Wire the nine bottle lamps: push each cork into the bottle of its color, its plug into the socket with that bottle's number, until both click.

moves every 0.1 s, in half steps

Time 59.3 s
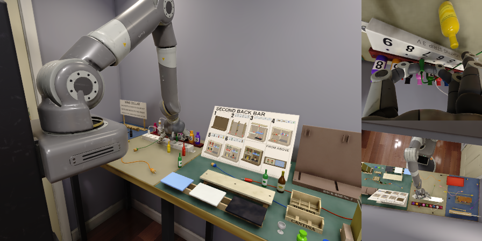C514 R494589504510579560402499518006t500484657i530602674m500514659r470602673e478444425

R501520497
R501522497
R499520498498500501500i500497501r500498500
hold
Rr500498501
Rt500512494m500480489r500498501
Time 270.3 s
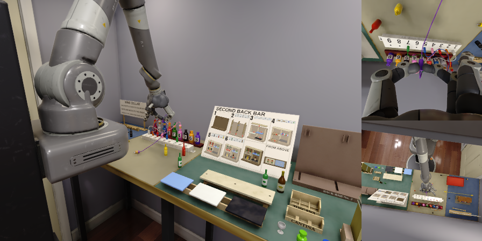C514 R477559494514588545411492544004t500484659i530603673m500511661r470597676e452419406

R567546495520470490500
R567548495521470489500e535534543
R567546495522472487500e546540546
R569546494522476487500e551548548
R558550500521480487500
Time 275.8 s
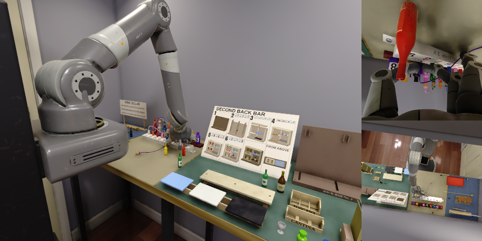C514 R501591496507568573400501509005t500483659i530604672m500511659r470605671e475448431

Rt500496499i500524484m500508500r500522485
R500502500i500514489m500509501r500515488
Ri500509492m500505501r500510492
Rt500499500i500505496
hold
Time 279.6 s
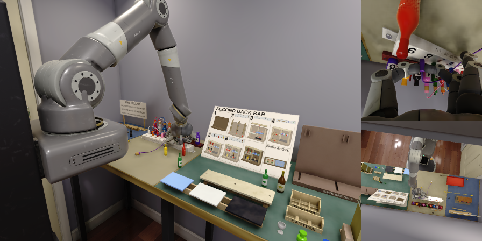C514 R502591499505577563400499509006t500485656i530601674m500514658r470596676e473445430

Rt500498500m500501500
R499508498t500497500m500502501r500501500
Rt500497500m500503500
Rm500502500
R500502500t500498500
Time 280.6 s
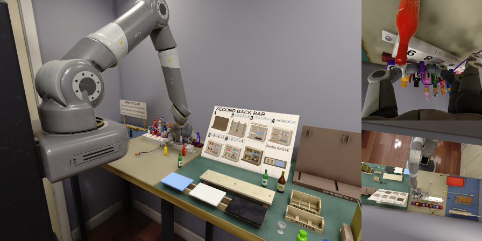C514 R502592499505578563400499509017t500479657i530615665m500519660r470615665e473446430

R497460495497500499500t500492501
R487442487489506501500m500506500r500505495
R473432482482510505500i500505496
R472450485482510505500i500505495
R484480490487506502500r500501499
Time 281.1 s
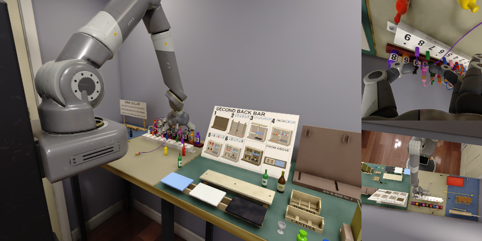C514 R498578495507584554401498515032t500471658i530621660m500527660r470624657e467433419

R489496496492504502500i500504496
R489498496493504504500r500501500
R487498496493504504500
R491498496492504502500
R487504493490504503500
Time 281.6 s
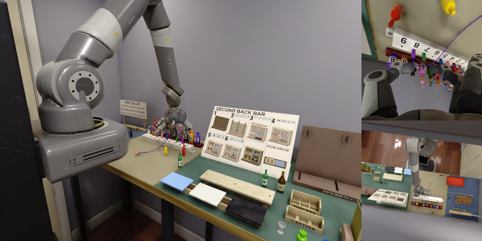C514 R495577494507588548402498519033t500471658i530621661m500527660r470625656e470431416

R485506492490504503500e562510462
R491496496495504503500i500505496e574514452
R487488496490506503500e577518448
R475490490483510506500e556518465
R462496488478512509500i500501499e531516487
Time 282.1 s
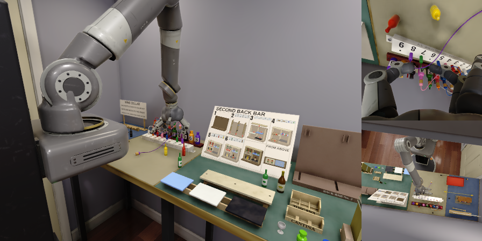C514 R491576491507592537403497526033t500471658i530625657m500527660r470625657e486434405

R455496487474514511500
R453498481471516514500
R452498480470518515500
R453500481470518515500
R449500483471516517500
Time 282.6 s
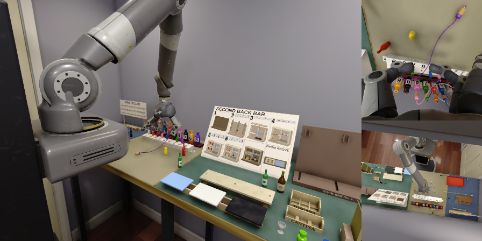C514 R478575486499599511409495541033t500471658i530625657m500527660r470625657e490439407

R451502482470516520500
R453502481471516519500
R453502481472516521500
R451504482472516521500
R453506481473518522500
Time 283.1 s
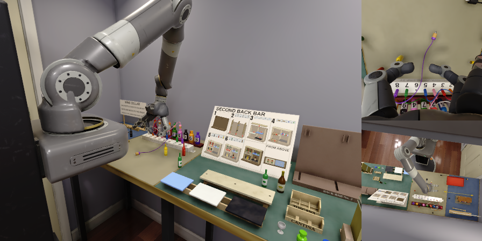C514 R464575480480597486418492557033t500471658i530625657m500527660r470625657e493447414

R452512480474516524500
R453518479476516523500
R453524481477516525500
R453530481477516525500
R457548481479514524500
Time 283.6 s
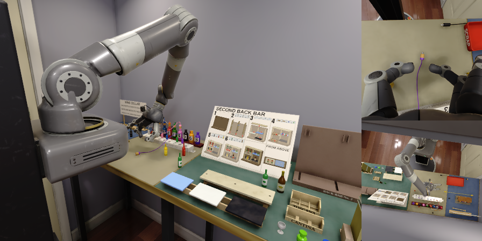C514 R451580475458586471429489570033t500471658i530625657m500527660r470625657e499460420

R461562484482512522500
R477560489489508514500
R491546496498504505500e515546508
R499524498
R502508499
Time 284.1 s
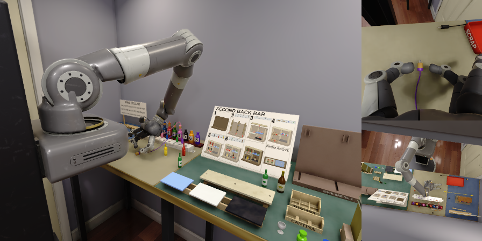C514 R443594472445576466436488576033t500471658i530625657m500527660r470625657e503476425

hold
hold
R501510502500498500500t500504500m500496500
R499522503500496500500t500505500m500495500
R498526501m500495500
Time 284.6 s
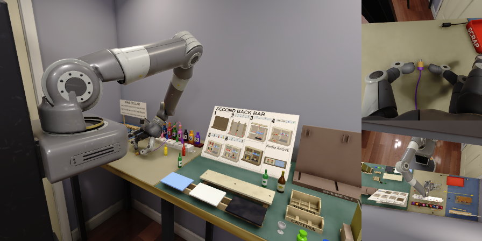C514 R444596472445576465435488575028t500473658i530625657m500524660r470625657e503478426

R499520498t500504500m500495500
R500510500502500499500m500495500
Rt500503500m500495500
Rt500503500m500495500
R500502500t500503500m500495500
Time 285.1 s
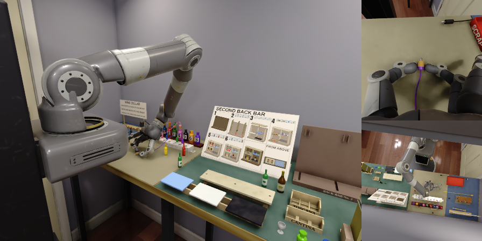C514 R443599472446576465435488575017t500477658i530625657m500517660r470625657e503479427

Rt500504500m500495500
Rt500504500m500495500
Rt500504500m500495500
Rt500499500m500499500
Rt500505497i500497503m500490494r500498502
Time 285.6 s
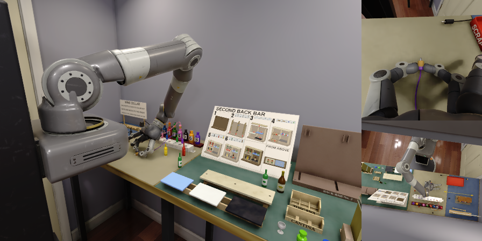C514 R444599472446576465435488575009t500481658i530625657m500513661r470625657e503479427

Rt500511494i500493506m500481488r500494505
Rt500515491i500493506m500477484r500492507
Ri500492506r500492507
R500496500t500516491i500492506m500475484r500492506
R500478500i500492506r500491507
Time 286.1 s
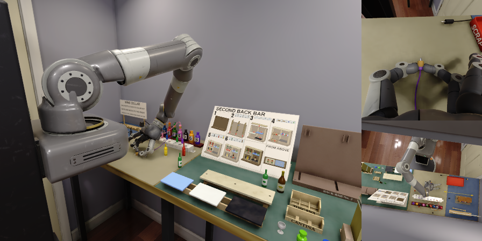C514 R443598472446577466435487575008t500481658i530615665m500512660r470618663e503479426

R503456501501500497500i500492505r500492506
R509438504507504492500t500514492i500492505m500478486r500492505
R517428507511508486500t500511494i500492505m500483490r500492505
R522426509514510479500t500508496i500492505m500488493r500493504
R528428511518512473500i500492504m500487492r500493504
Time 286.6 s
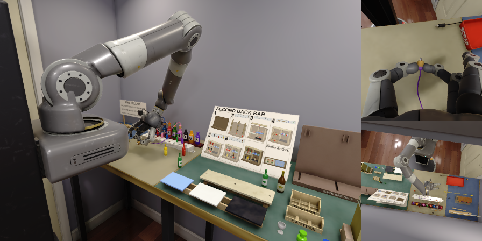C514 R447582474453585475438488577008t500481658i530603673m500512661r470606671e500460418

R529428512520512472500t500509495i500496502m500486492
R531430513520512472500t500511494i500498501m500484490r500496502
R534434514520514472500t500512493i500497501m500481488r500497501
R537440515519514470500t500514492i500498501m500479486
R542450517518512469500t500515491m500477484r500497501e443436462
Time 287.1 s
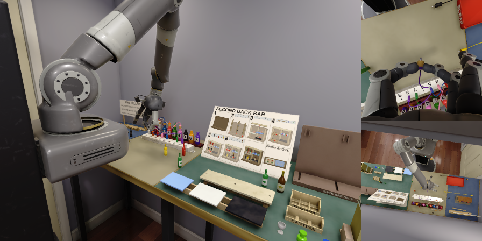C514 R456565478474596495445489582008t500481658i530597675m500512661r470599675e486434405

R550464520518512469500t500516490i500498501m500475483r500496501e446450473
R561478523516514470500i500498500
R566486525516512470500r500498501
R570490528515512468500i500499500
R571492525515514468500
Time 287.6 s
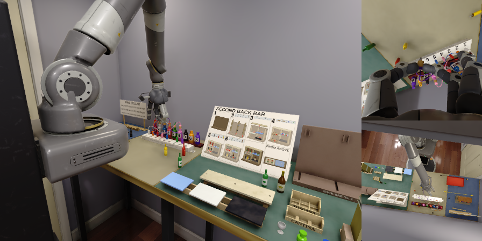C514 R475557485506599514453491588008t500481658i530595676m500512661r470595676e472424401

R571492525517512467500
R573492526516512465500
R573492526514512466500
R572494527513512464500
R572498527513514464500
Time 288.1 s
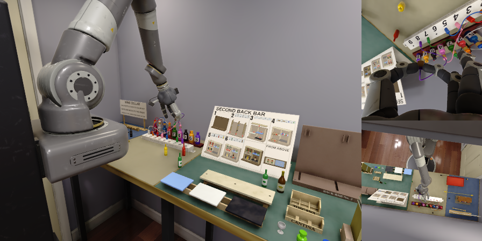C514 R495555493538589525461491592008t500481658i530595676m500512661r470595676e461422407

R568502528512514465500e478522549
R564512530511512463500e485532559
R562528529511512463500
R556542532512512465500
R552550532509510469500
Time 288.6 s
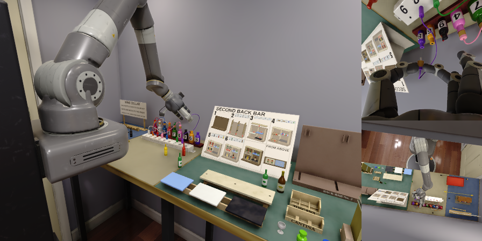C514 R513560501566570526470492595008t500481658i530595676m500512661r470595676e457432424

R547550526506506477500
R542546517502502486500
R534540510501500493500
R525530505501500497500
R513516503t500514491i500499500m500478485r500499500
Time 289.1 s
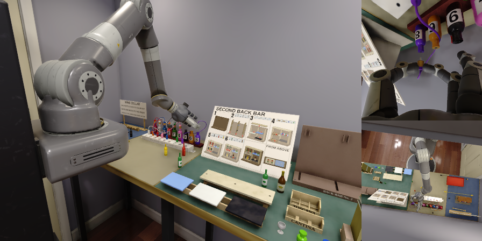C514 R523570505575561526472493596008t500481658i530595676m500512661r470595676e459445436

R504504500t500511494i500497501m500483490r500496501
Rt500508496m500488493
Ri500499501r500499501
R500502500i500501500r500502500
R500510500499500498500
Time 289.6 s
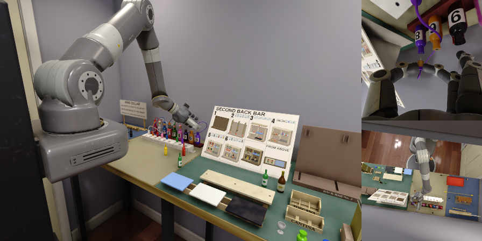C514 R524572506575561526472493596008t500481658i530593677m500512661r470593677e459445437

R501514502
R501512502499500498500
R500508500
R499508498
R499506498
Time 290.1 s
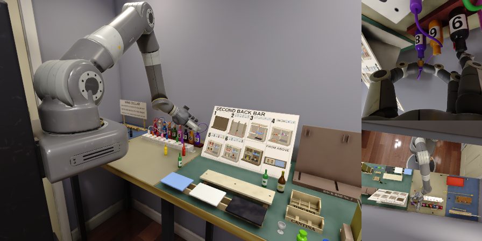C514 R524574506576560526472494596008t500481658i530593677m500512661r470594677e459448439

R500506500
R500506500
Rt500509495i500502499m500486492r500501499
Rt500510494m500484490
Rt500512493m500481488
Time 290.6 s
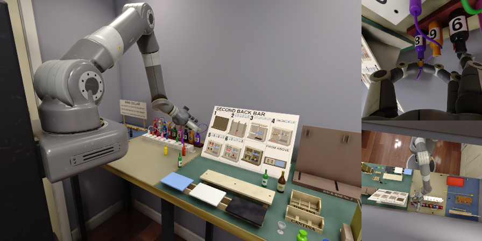C514 R524575506576560526472494596008t500481658i530594676m500512661r470594676e459449439

Rt500514492m500479486
R500504500t500516490m500476483
R499508498m500475483
R499514498
R499516498
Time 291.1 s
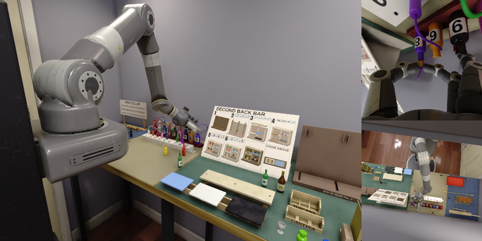C514 R524576506576560526472494596008t500481658i530595676m500512661r470595676e460449440

R499516498498500501500
R499514498
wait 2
R499510498t500511494m500483490
Rt500503499m500495498
R499508498t500499500m500501500
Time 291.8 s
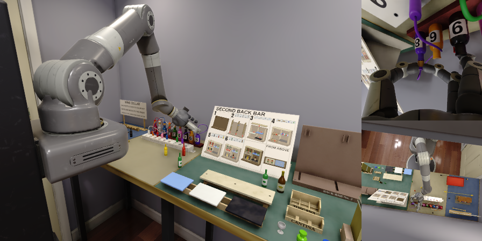C514 R524576506576560525472494596008t500481658i530595676m500512661r470595676e460450440

Rt500497500m500502500
Rt500496500m500504500
Rt500494500i500504498m500507500r500504498
Rt500496500i500515492m500509500r500515492
Rt500498500i500520489m500506500r500517491
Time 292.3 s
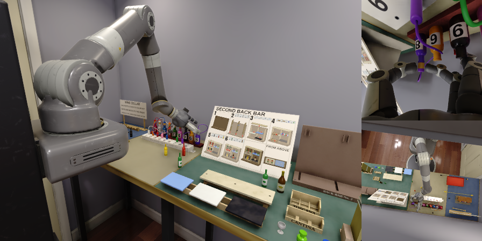C514 R524577506576560525472495596019t500476658i530599674m500519661r470599674e460450440

Ri500520488m500503499r500516490
Ri500515489r500515490
R500496500t500497500i500510492m500503499r500513490
R497478499i500507494m500503500r500510492
R492456497
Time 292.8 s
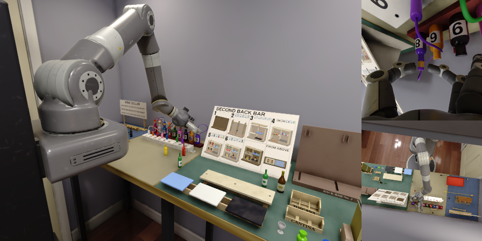C514 R524575506576560525472494596026t500474658i530623659m500524660r470621660e459449439

R478434491497492508500r500505496
R463424485496482513500
R454438480493474517500
R451460482490470521500r500501499
R450476485490470521500
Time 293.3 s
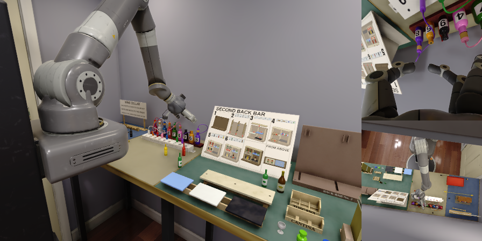C514 R513560502562570535456495589028t500473658i530624657m500524660r470625656e457431422

R451484487489470519500
R452488488488468517500
R453494492487468518500
R455502496487468518500
R457504499489466514500e530494471
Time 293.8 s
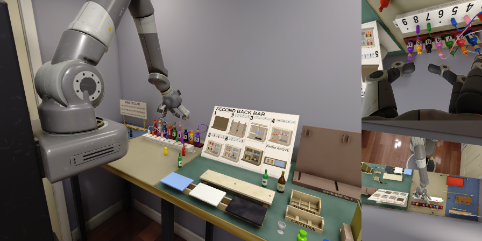C514 R499557500538583541432495573028t500473658i530624657m500524660r470625657e457423411

R458506501488466513500e550500470
R460506500488468513500e558508473
R459508503488468513500e565514474
R456508502486468512500e568520479
R456508502485466510500e566524485
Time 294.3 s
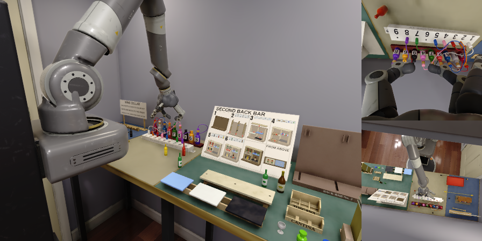C514 R487559500517590539413495549028t500473658i530624657m500524660r470625657e472425404

R456508502485464510500
R456506502485466510500
R456506502484466508500
R456508502486466507500
R456508502485466505500
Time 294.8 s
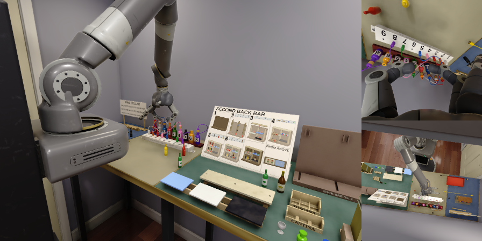C514 R474561500499596528402493519028t500473658i530624657m500524660r470625657e486434404

R456508502484466504500
R456506502483466502500
R456506502483468502500
R456506502482468500500
R457508504484466499500
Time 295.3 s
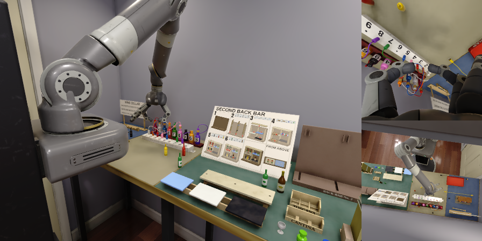C514 R462563500491599510401492488028t500473658i530624657m500524660r470625657e489441412

R457508504483466497500
R460510505482468496500
R461512506482468496500
R460512509482468496500
R461514511483468493500
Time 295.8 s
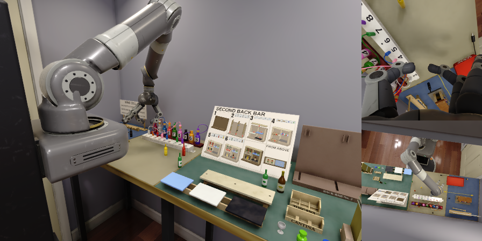C514 R452565501493600493409491461028t500473658i530624657m500524660r470625657e483449426

R463516512484468490500
R464516514484468490500
R465516515484468490500
R464516514484468490500
R464516514485468488500
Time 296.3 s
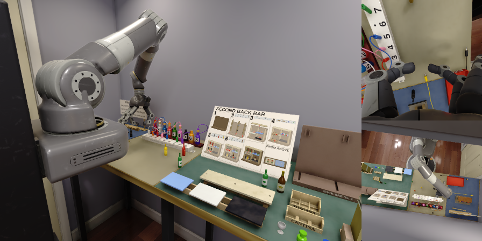C514 R441570505507597475426489433028t500473658i530624657m500525660r470625657e469457441

R464516514487468487500
R464516514488468486500
R466516513488468486500
R466516513488468486500
R464518514489468483500
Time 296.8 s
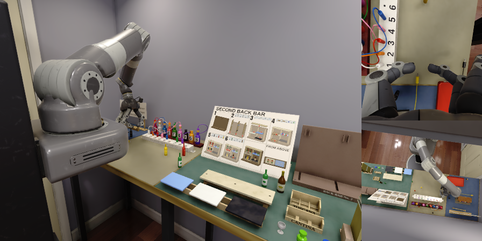C514 R432574509528591469449487415028t500473658i530624657m500525660r470625657e451465451

R464518514491468482500
R463516512494466483500
R466518513494466483500e436528514
R469522513494468483500e437534514
R471530514495468482500e435536513
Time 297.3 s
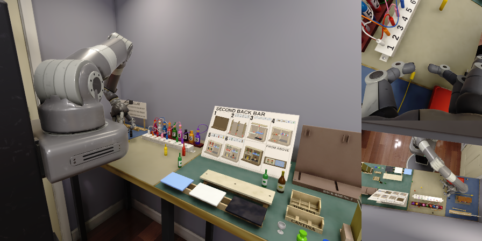C514 R423579512551582475476486404028t500473658i530624657m500525660r470625657e432473456

R472536516497468481500e437536507
R477542516497468481500e440540506
R480548514498468483500e446540505
R484544513500474487500e459536503
R489532510499480489500
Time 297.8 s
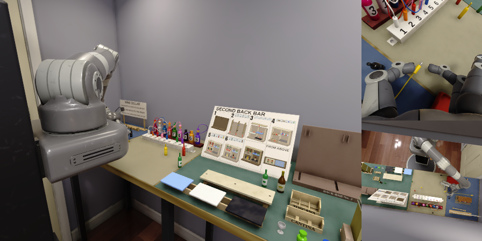C514 R417591517569572490502485401028t500473658i530624657m500525660r470625657e416484458

R496516504
R498504501502496499500
hold
hold
R504514500
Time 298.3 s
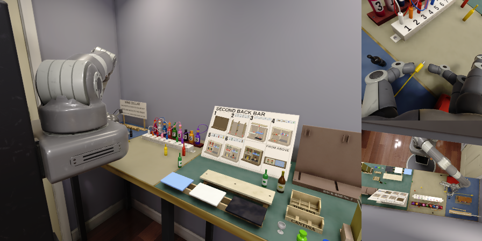C514 R416593518571570494506485401028t500473658i530624657m500525660r470625657e414486458

R506526499498498501500
R504526500
R503520501
hold
R500504500
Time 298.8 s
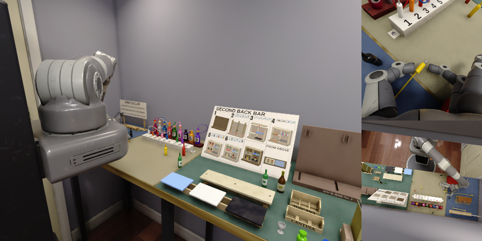C514 R417598518571570494507484402028t500473657i530624657m500525660r470625657e414490459

hold
hold
Rt500504500m500495500
R499502498
Rm500495500
Rt500503501m500495500
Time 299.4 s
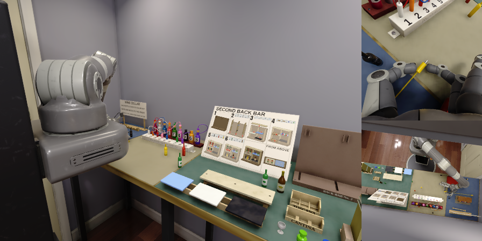C514 R417598518571570494507485401020t500477657i530624657m500520660r470625657e414490459

Rt500503501m500495500
Rm500495500
Rt500504500m500495500
Rt500504500m500499500
Rt500501499m500497498
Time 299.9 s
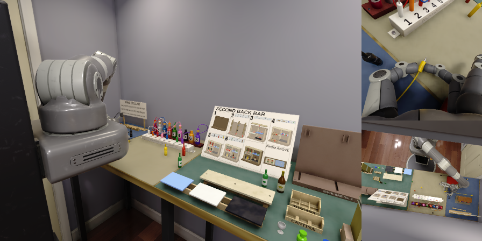C514 R417598518571570494507484401011t500481658i530624657m500515660r470625657e414490459

Rt500505497i500497502m500490494r500496504
Rt500509495i500493506m500483490r500493506
Rt500510494i500493506m500483490r500493506
Rt500509496i500492506m500488495r500492506
Rt500506497i500492506m500493498r500492506
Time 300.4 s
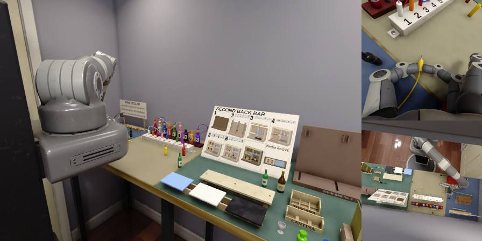C514 R417598518571570494507484402005t500482657i530615665m500511658r470617664e414490459

Rt500505497i500492506m500494498r500492506
Rt500506497i500492505m500492496r500492505
Rt500507496i500492505m500489494r500492505
Rt500508495i500493504m500487493r500492505
Rt500510494i500493504m500486491r500492505
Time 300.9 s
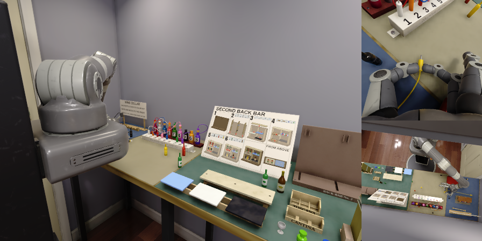C514 R417598518571570493507483402005t500482657i530605672m500511659r470613666e414490459

R501492502502502499500t500512493i500494503m500483489r500492505
R501474502502506499500i500495503
R500458500502510499500t500513493i500496502m500481489r500492505
R499448498502512499500t500510495i500496502m500485493r500492505
R501446497502514499500t500507497m500491496r500492504
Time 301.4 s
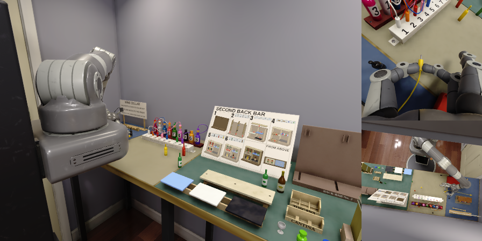C514 R417589518571570489499485401005t500482658i530597676m500511660r470602673e414486458

R502444499501514502500r500493503e508476498
R504442491499516503500i500498500e515468495
R511440477501518506500r500496501e526452494
R517444458504520512500e554430486
R526450436505520518500t500507496m500490494r500499501
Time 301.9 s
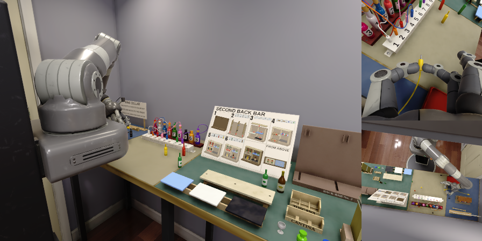C514 R419573511563575479484486402005t500483658i530595676m500511660r470594676e421473455

R535458418505520522500
R536464408506520526500t500508495m500488493
R538464407506518526500t500510494m500486491
R543460411509518527500t500511493m500484490e609418427
R544454418509520527500t500512493m500482489e603422415
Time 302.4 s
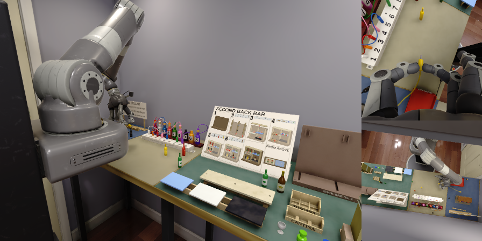C514 R430563486539589478471489405005t500483658i530595676m500511660r470595677e450447440

R545448426508518525500t500513492m500480487e587424405
R543446434507516523500
R542448441509516522500t500515492m500479487e544432397
R540450446508514521500e527436394
R536454451507512519500t500514491m500480487
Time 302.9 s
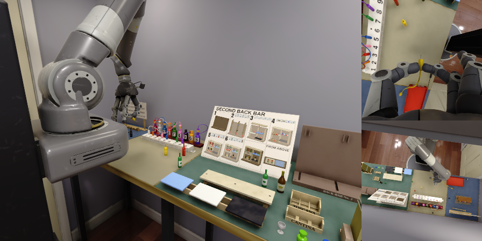C514 R441549469517597482460491409004t500483659i530595676m500511661r470595677e465427412

R531458455508512516500t500513491i500499501m500480487
R530462458507510514500t500514491m500478486
R529466461507510514500
R524470468506508513500t500513492m500480488
R522474473505506511500t500512492m500481488r500499500
